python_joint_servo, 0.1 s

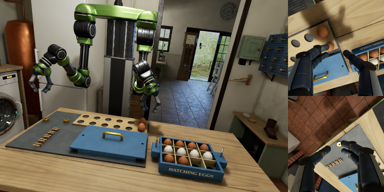R joints 5 1 136 -22 -93 -161, 467 -303 180, 11 -8 -99, -82 56 -14, 25, tips 0 -22 145, 12 20 146, -12 20 146. L joints 5 0 132 -38 -102 -138, 440 326 149, 5 7 -100, 42 90 8, 36, tips 0 27 145, 12 -25 147, -12 -26 147. Torso joints 599. Base. Camera 1275 336 501, -95 -6 -32, -10 99 12
right.servo_j([0.083, 0.012, 2.382, -0.376, -1.620, -2.802])
right.gripper.move(0.025)
right.move_thumb(0.000, -0.022, 0.145)
right.move_index(0.012, 0.020, 0.146)
right.move_middle(-0.012, 0.020, 0.146)
left.servo_j([0.083, 0.003, 2.299, -0.663, -1.780, -2.409])
left.gripper.move(0.036)
left.move_thumb(0.000, 0.027, 0.145)
left.move_index(0.012, -0.025, 0.147)
left.move_middle(-0.012, -0.026, 0.147)
torso.move(0.599)
base.move(0.000, 0.000, 0.000)

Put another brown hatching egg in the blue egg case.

right.servo_j([0.083, 0.013, 2.381, -0.376, -1.619, -2.801])
right.move_index(0.012, 0.021, 0.146)
right.move_middle(-0.012, 0.021, 0.146)
left.servo_j([0.010, -0.155, 2.388, -0.654, -1.733, -2.371])
